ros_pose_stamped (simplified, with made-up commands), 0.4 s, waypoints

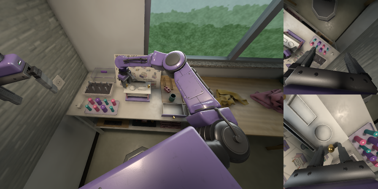R 628 -143 153, 0 0 -100, -52 86 0, 44. L 438 208 469, 0 0 -100, 0 100 0, 94. Base. Head -26 54. Camera 116 -31 726, 52 -25 -81, -43 -90 0
right_pose: {position: {x: 0.6282, y: -0.1433, z: 0.1526}, orientation: {x: -0.269, y: 0.963, z: 0.000, w: 0.002}}
right_gripper: {position: 0.0443}
left_pose: {position: {x: 0.4378, y: 0.2079, z: 0.4687}, orientation: {x: 0.000, y: 1.000, z: 0.000, w: 0.000}}
left_gripper: {position: 0.0940}
base: {forward: 0.0000, left: 0.0000, turn_left: 0.000}
head: {pan: -0.450, tilt: 0.951}

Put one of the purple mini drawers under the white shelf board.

right_pose: {position: {x: 0.5915, y: -0.1733, z: 0.1792}, orientation: {x: -0.298, y: 0.955, z: 0.000, w: 0.002}}
right_gripper: {position: 0.0164}
left_pose: {position: {x: 0.4375, y: 0.2078, z: 0.4688}, orientation: {x: 0.000, y: 1.000, z: 0.000, w: 0.000}}
